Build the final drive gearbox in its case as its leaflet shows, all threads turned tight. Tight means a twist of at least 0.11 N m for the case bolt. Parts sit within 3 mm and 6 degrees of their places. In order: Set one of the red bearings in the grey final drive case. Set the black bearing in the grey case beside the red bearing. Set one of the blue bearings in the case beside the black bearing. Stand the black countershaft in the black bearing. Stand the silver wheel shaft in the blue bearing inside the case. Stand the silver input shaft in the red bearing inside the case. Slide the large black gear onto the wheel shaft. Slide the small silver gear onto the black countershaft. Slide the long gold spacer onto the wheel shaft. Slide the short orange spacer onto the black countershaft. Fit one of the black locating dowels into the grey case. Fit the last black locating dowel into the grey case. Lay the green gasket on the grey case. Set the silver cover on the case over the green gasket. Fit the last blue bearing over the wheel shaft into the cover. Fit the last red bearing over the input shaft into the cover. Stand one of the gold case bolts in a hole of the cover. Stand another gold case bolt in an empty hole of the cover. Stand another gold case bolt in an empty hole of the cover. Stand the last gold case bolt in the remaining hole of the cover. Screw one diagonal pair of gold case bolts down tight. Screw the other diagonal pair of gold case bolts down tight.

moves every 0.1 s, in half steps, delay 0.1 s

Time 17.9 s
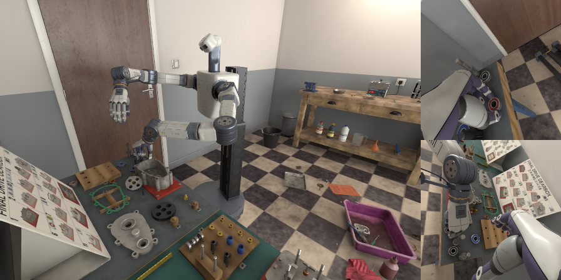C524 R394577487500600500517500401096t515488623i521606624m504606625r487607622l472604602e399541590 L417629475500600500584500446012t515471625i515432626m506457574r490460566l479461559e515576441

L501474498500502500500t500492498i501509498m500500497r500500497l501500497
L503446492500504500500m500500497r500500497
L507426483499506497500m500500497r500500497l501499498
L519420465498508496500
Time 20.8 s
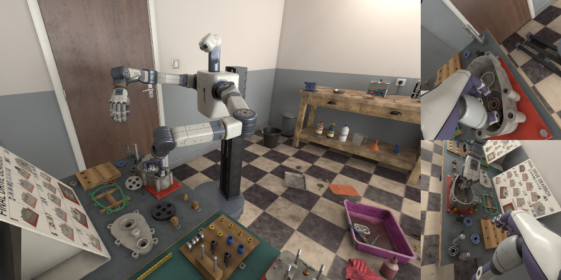C524 R394577487500600500517500401096t515488623i521606624m504606625r487607622l472604602e399541591 L446622426504600496571494430012t515471625i515433626m506457566r490459560l479460554e533567439

hold
hold
hold
Lt501496499i500504499
Lt499500500i500501500
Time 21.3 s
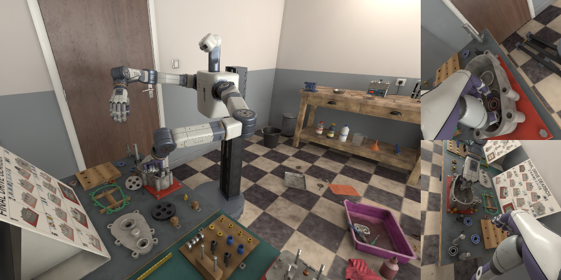C524 R394577487500600500517500401096t515488623i521606624m504606625r487607622l472604602e399541591 L446623426504600496571494430012t515471625i515433626m506457566r490459560l479460554e533567439

Lt500502500i500498500
Lt500504500i500496500
Li500496500
Lt500503500i500498500m500500501r500500501l500500501
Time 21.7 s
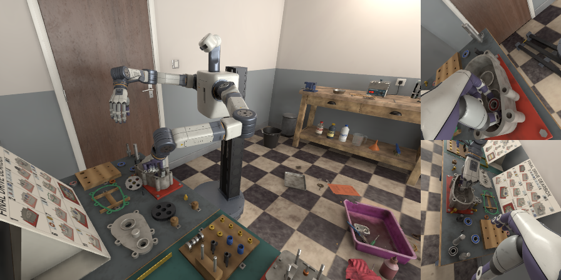C524 R394577487500600500517500401096t515488623i521606624m504606625r487607622l472604602e399541591 L446623426504600496571494430015t515474625i515431626m506457566r490459560l479460554e533567439

Lm500500504r500500502l500500502
Li500501500m500500506r500500503
Lm500500505r499499503l500500502
Lm500500502r500500502
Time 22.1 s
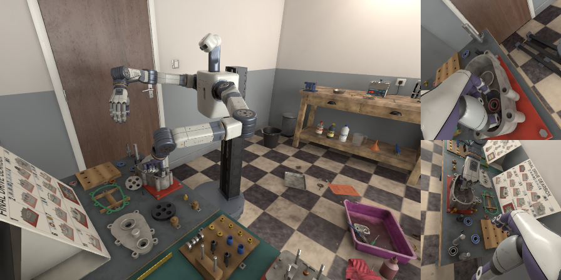C524 R394577487500600500517500401096t515488623i521606624m504606625r487607622l472604602e399541591 L446623426504600496571494430019t515476625i515429626m506457570r490459562l479460556e533567439

L500496500m500500502r500500502l500500502
L500490500r500500502
L500484500r500500502
L500482500l500501501
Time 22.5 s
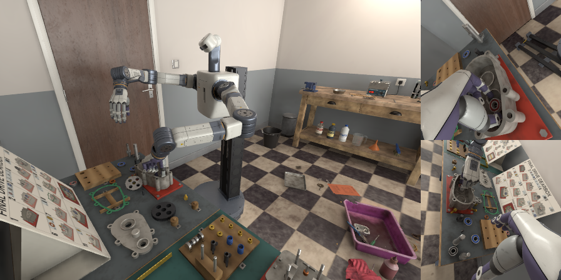C524 R394577487500600500517500401096t515488623i521606624m504606625r487607622l472604602e399541591 L446622426504600496571494430019t515476625i515429626m506457573r490459564l478460558e533567439

L500484500r500501501
hold
Ll501500501
Ll501500501
